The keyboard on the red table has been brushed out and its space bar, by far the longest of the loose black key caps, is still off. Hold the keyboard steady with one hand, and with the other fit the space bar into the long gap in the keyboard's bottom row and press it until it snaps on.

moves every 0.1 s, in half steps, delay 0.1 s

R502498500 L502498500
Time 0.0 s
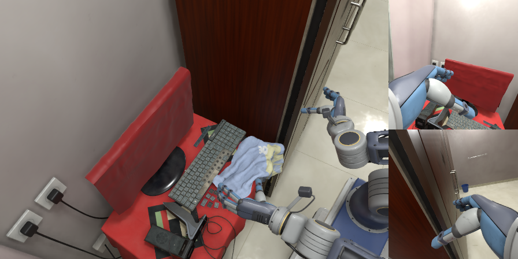C560 R570709391442548566575500566081t513490603i518589604m503590605r489590602e653662325 L511700325471543586595524520081t513510603i518411604m503411605r489410602e610671240

R502496500 L502494500
R502486498e500486500 L502486498e500486500
R500472498e498470500 L502472498e498472498
R500460498e498460500 L502460498e498460498
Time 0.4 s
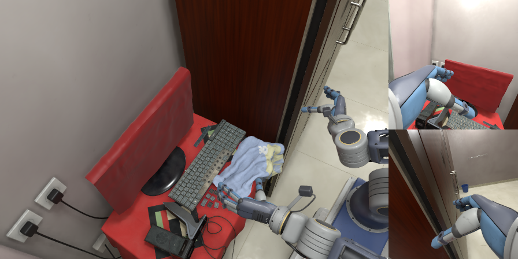C560 R570708391442548566575500566081t513490603i518589604m503590605r489590602e653662325 L511699325471543586595524520081t513510603i518411604m503411605r489410602e610670240

R502452500e502460500 L500450500e502458502
R502446500e504460500 L500446500e504458504
R502452500e502460500 L502452500e502458502
R502456500e500458500 L502458500e500458500
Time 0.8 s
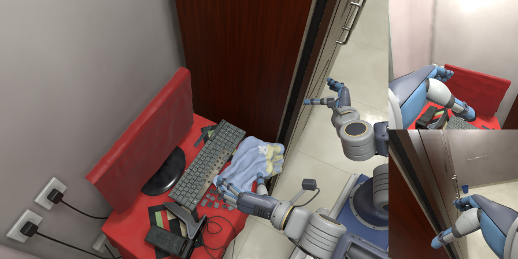C560 R570696391442548566575500566081t513490603i518589604m503590605r489590602e653653325 L511688325471543586595524520081t513510603i518411604m503411605r489410602e611661240

R502458500e500458500 L502458500e500458500
R500456498e500458500 L502458498e500458500
R500458498e500458500 L502456498e500458500
R502458498e500458500 L502458498e500458500
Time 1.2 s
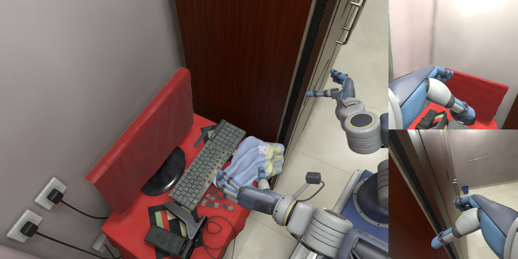C560 R570687391442548566575500566081t513490603i518589604m503590605r489590602e653644325 L511679325471543586595524520081t513510603i518411604m503411605r489410602e611652240

R502456500e500458500 L502456500e500458500
R502456500e500458500 L500456500e500458500
R502458500e500458500 L500458500e498458500
R502460500e500458500 L502460498e498458498
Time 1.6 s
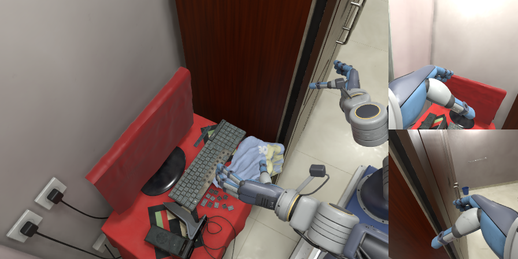C560 R570679391442548566575500566081t513490603i518589604m503590605r489590602e653635325 L511671325471543586595524520081t513510603i518411604m503411605r489410602e611643240

R502462498e498456500 L502462498e498458498
R502470498e494456501 L502468500e494458497
R500482500e496472500 L502482500e494472497
R500494500
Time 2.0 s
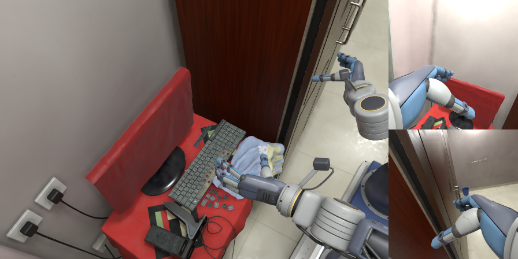C560 R570671391442548566575500566081t513490603i518589604m503590605r489590602e653626325 L511663325471543586595524520081t513510603i518411604m503411605r489410602e610634240

hold
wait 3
Lm500501500
Li498500500m500513500r500507501
Li497500500m500540488r500532497
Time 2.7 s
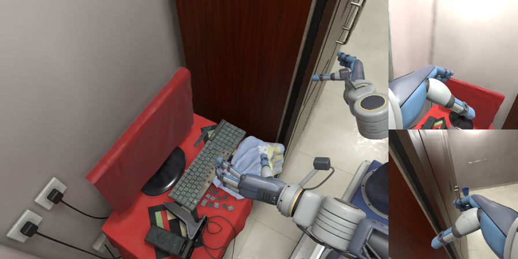C560 R570671391442548566575500566081t513490603i518589604m503590605r489590602e653625325 L511663325471543586595524520081t513510603i518411604m503411605r489410602e610633240

Li496500500m501547471r501553476
Li497500500m502537460r502548460
Li498500500m502517468r502525458
Lr501506474
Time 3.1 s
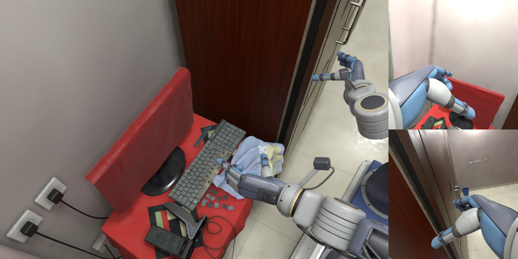C560 R570671391442548566575500566081t513490603i518589604m503590605r489590602e653625325 L511663325471543586595524520063t513510603i514411604m504459580r491461582e610633240

Lr501499490
Lm500500498r500500496
L497502506496500500500t500489501i500511501
L490508521490502501500
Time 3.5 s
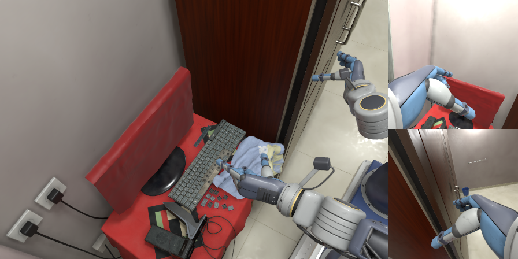C560 R570671391442548566575500566081t513490603i518589604m503590605r489590602e653625325 L511663325471543586595524520061t513511603i513411604m505464563r492466557e610633240

L480516540484504499500t500486501i500512501
L471524559476506498500t500488500i500512500
L464534571470510497500t500488500i500513500
L465544577468512497500t500488500i500512500
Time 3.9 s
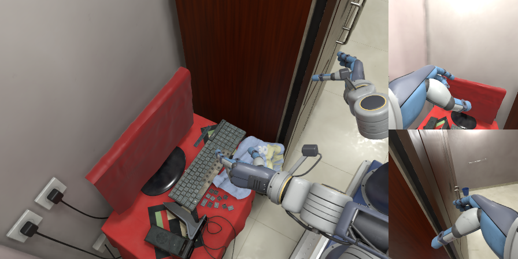C560 R570671391442548566575500566081t513490603i518589604m503590605r489590602e653625325 L507666333474553581596526514039t513496605i513426605m505463562r492467555e604627249

L467552581469512495500t500489500i500512500
L469560581469514495500t500491500i500512500
L471566579471516495500t500492500i500505500
L475570577474516496500t500492500i500505500
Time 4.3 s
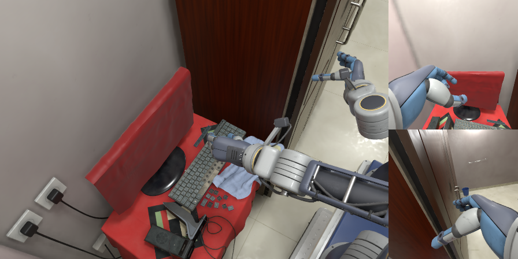C560 R570671392442548566575500566081t513490603i518589604m503590605r489590602e653625325 L499678350483571568597524499018t513483605i513441606m505463562r492467555e589620269

L479574574476516496500t501492498i501509497m500500499
L482578570478514496500t500497500i500503500m500501500
L488580567478516496500t501491497i501510497m500500499r500500499
L492584563480516498500t502481493i503517493m500500497r500500498e430520573
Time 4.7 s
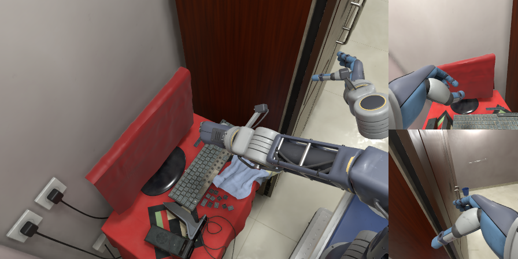C560 R570671392442548566575500566081t513490603i518589604m503590605r489590602e653625325 L494695366493583555597519484006t513474604i514449604m505463562r492467555e573620287

L493588559480516502500t500497499i500502499m500499500r500499500e432526568
L497592553480514506500t499507502i498491503m500500501r500500501
L502594550483514512500
L504594546488512519500t499506502
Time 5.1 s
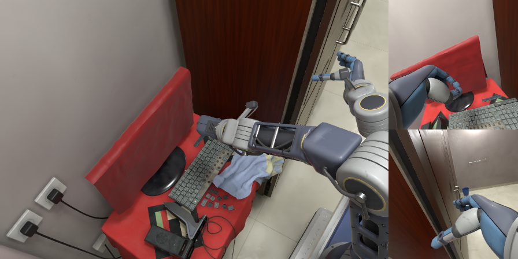C560 R570671392442548566575500566081t513490603i518589604m503590605r489590602e653625325 L493715378498591542594515470000t514469602i515453603m505463561r492466555e559625302

L504596544490510521500
L506598544493508517500
L502600540495506512500
L502600540493506511500
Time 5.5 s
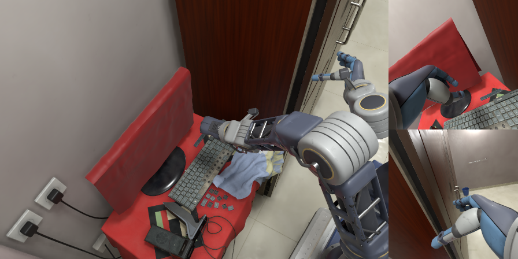C560 R570671392442548566575500566081t513490603i518589604m503590605r489590602e653625325 L493736388489593535589524462007t513475604i513447605m505463562r492466555e548635318

L502598540493506511500
L502598540493506513500
L499596538493506515500
L500590540494506519500
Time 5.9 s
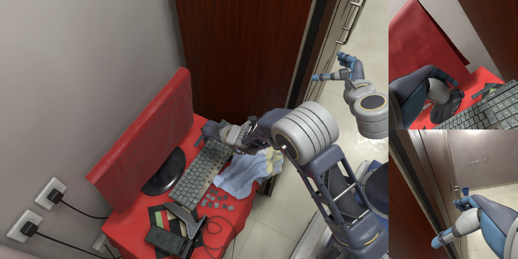C560 R570671392442548566575500566081t513490603i518589604m503590605r489590602e653625325 L493757396483594530585529456007t513475604i513447605m505463562r492466555e541651334

L501576536496506518500
L501556528497506516500
L499534516499504512500
L501518510501502508500
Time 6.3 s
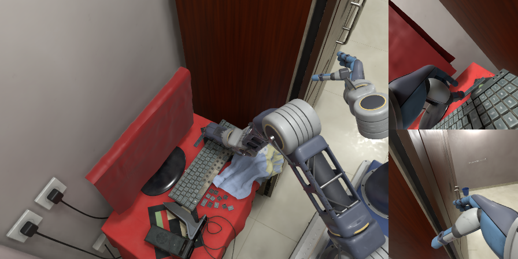C560 R570671392442548566575500566081t513490603i518589604m503590605r489590602e653625325 L492774404473592528579538451007t513475604i513447605m505463562r492467555e540667347

L500508504500500504500
L500500500500500502500
hold
L502498498
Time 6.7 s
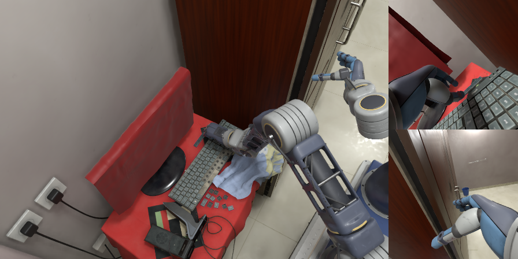C560 R570671392442548566575500566081t513490603i518589604m503590605r489590602e653625325 L492777406469591528577541451007t513475604i513447605m505463562r492467555e540671349

R502498498
hold
hold
L502496498
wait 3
L487506509495502494500
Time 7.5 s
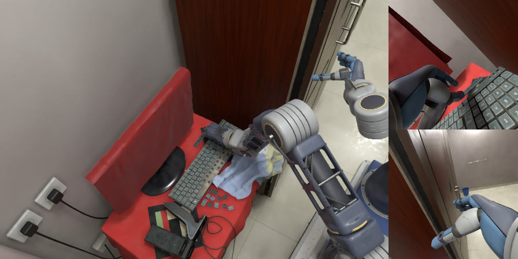C560 R570671392442548566575500566081t513490603i518589604m503590605r489590602e653625325 L492777405470591528577541451007t513475604i513447605m505463562r492467555e540671349

L474516520491502487500
L464522525486502481500
L466524525484502479500
L474528518484502477500
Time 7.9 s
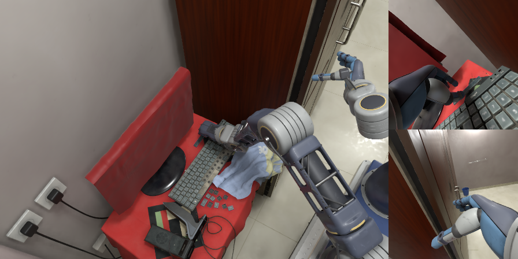C560 R570671392442548566575500566081t513490603i518589604m503590605r489590602e653625325 L486781409479596521580529447007t513475604i513447605m505463562r492467555e538673349

L485528511484502477500
L491520507488502481500
L494512505493500487500
L498506500495500494500
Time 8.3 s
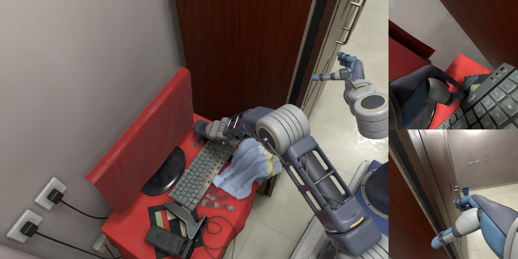C560 R570671392442548566575500566081t513490603i518589604m503590605r489590602e653625325 L483786412495599511582511444007t513475604i513447605m505463562r492467555e537678351

hold
L500496498500500500500
hold
hold
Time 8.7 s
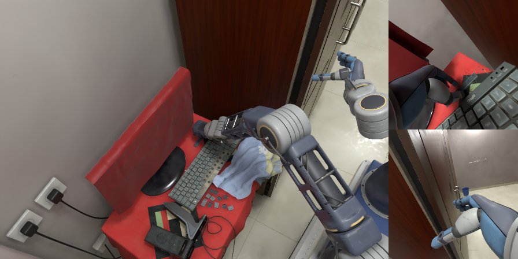C560 R570671392442548566575500566081t513490603i518589604m503590605r489590602e653625325 L483787412496599510582509444007t513475604i513447605m505463562r492467555e538679352

L502498500
L502502500
L502504500
L500506500
L500504500
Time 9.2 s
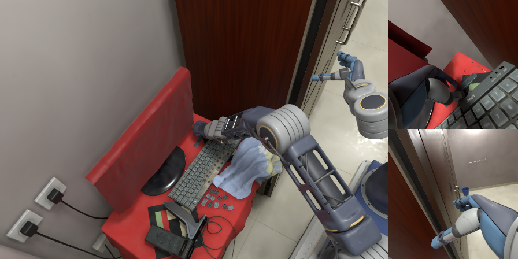C560 R570671392442548566575500566081t513490603i518589604m503590605r489590602e653625325 L483788412496599510582509444007t513475604i513447605m505463562r492467555e538680352

L500504498
L502504498
L502506498
L502508498
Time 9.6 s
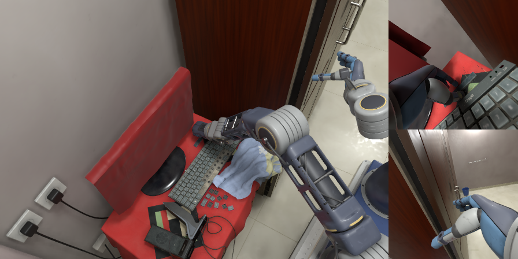C560 R570671392442548566575500566081t513490603i518589604m503590605r489590602e653625325 L483789412496599510582509444007t512475604i513447605m505463562r492467555e538681352

L502498498
hold
L502498500
hold
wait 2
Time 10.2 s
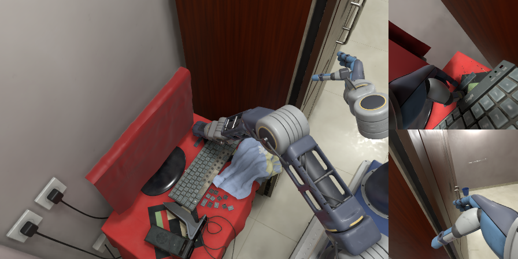C560 R570671392442548566575500566081t513490603i518589604m503590605r489590602e653625325 L483789412496599510582509444007t513475604i513447605m505463562r492467555e538681352

Lt500497500i500504500
Lt500495500i500505500
Li500505500
Lt500495500
Lt501497499i501504499
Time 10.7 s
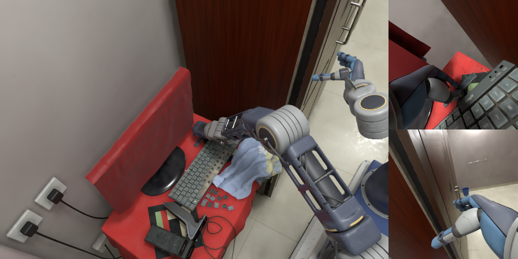C560 R570671392442548566575500566081t513490603i518589604m503590605r489590602e653625325 L483789412496599510582509444002t513472605i513450606m505463562r492467555e538681352

Lt501494498i502508497m500500498r500499498
Lm500500497r500500497
Lt500492498i501508498
Lm500500497r500500498
L502494498502500502500t501492498i501508498m500500497r500500498
L504490498505498506500t501491497i501509497r500500498
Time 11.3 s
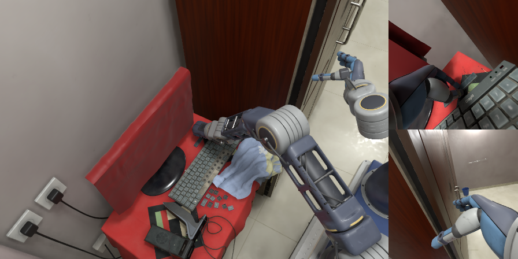C560 R570671392442548566575500566081t513490603i518589604m503590605r489590602e653625325 L483789412496599510582509444000t513470604i514453605m505463559r492466553e538681352

L504478496507498511500t501492497i501509496m500500497r500500498
L508468495509500515500t501491497r500500498
L513460483514498519500m500500498r500500498
L521458468518498522500m500500498r500499498
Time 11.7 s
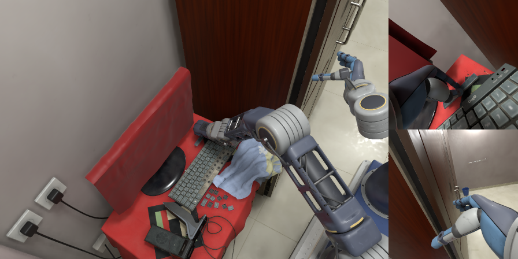C560 R570671392442548566575500566081t513490603i518589604m503590605r489590602e653625325 L484785412489598514582517445000t513469604i514455605m505463556r492466550e537677351

L527460445520498522500
L529466425520498520500
L520474412m500499499r500499499
L508482407500500498500
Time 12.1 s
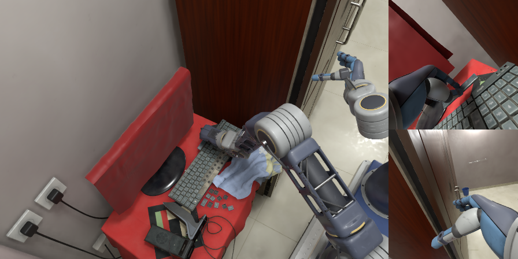C560 R570671392442548566575500566081t513490603i518589604m503590605r489590602e653625325 L488777401474593527578537450000t513469604i514455605m505463554r492465548e535669345

R493504493500496496500 L500490406493502491500
R483514485499492490500 L496494406493502489500
R470528479499484484500 L496500406491500487500
R461538473498480478500 L496506408489500487500
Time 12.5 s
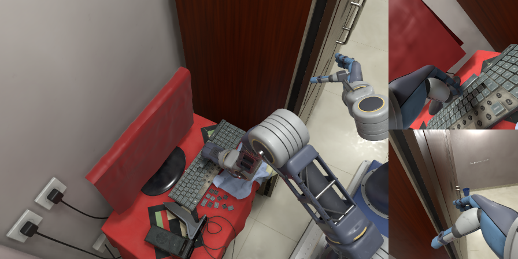C560 R568673390442550564573498568081t513490603i518589604m503590605r489590602e651624325 L489774382477594526579533449000t513469604i514455605m505462553r492464548e530661336

R453544472498476474500 L497516426486502483500
R448548475496474474500 L497524448484502481500
R446552483498472474500 L499524466484502483500
R447552491500470474500 L500520478487500487500
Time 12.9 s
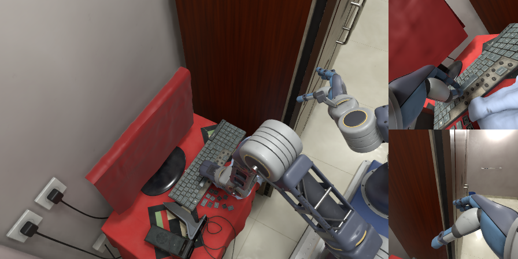C560 R559683385442561553560487579081t513490603i518589604m503590605r489590602e642622328 L489778366489598517582519446000t513469604i514455605m505462553r492464548e525658328

R447554497500470476500 L499514488491500491500
R448556503500470476500 L499508494
R449558509502470476500
R449558513504468478500
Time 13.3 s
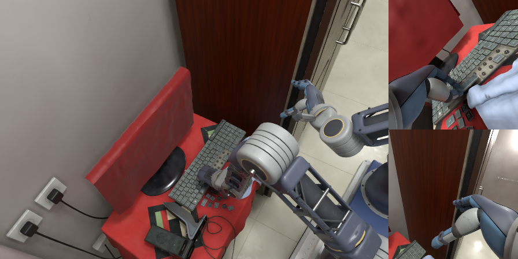C560 R547695384444572541538478590081t513490603i518589604m503590605r489590602e629619331 L488781363496599510583509444000t513469604i514455605m505462553r492464548e524659327

R453562516504468480500
R458564520504468480500 L502498498
R460566520504468480500
R464568521504468480500
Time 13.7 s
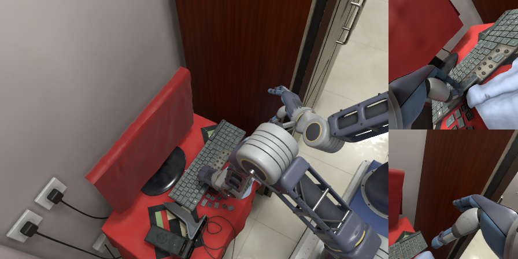C560 R536709387449580531512471595081t513490603i518589604m503590605r489590602e612620335 L488782362496599510583509444000t513469604i514455605m505462553r492464548e524659327

R468572521504468480500
R470572521504468480500
R472574519504468480500
R471574517504468482500
